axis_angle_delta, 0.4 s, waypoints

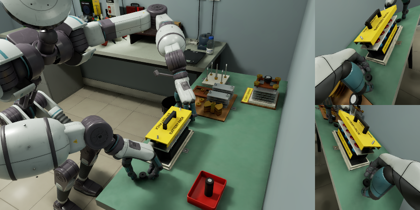R 704 -203 21, 0 0 -100, 82 58 0, 37, tips 21 29 154, 34 87 155, 9 87 155. L 712 172 22, 0 0 -100, -78 62 0, 37, tips 21 -29 153, 34 -87 155, 9 -87 154. Base. Camera 1040 -680 674, -40 74 -54, 89 45 -5

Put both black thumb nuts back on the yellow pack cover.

right position: 0.0 0.1 0.0; rotation: 0.29 0.40 -0.87 0.8; gripper: 2.5; thumb: 0.0 0.8 0.0; index: 0.0 -0.7 0.0; middle: 0.0 -0.7 0.0
left position: 0.0 0.0 0.0; rotation: -0.14 -0.97 0.22 0.1; gripper: 2.7; thumb: 0.0 -0.7 0.0; index: 0.0 0.6 0.0; middle: 0.0 0.6 0.0
base: 0.0 0.0 0.1
